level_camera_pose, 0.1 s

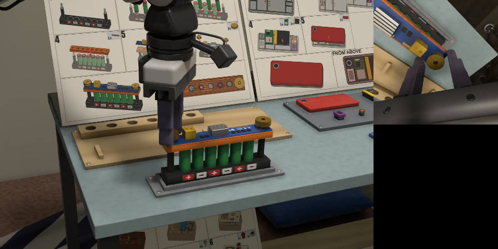R -20 342 733, 0 100 0, -27 0 -96, 35. Base. Camera 438, 1 41 91, 100 -1 0
R495585433500600500473500404035 B500500500

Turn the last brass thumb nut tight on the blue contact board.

hold
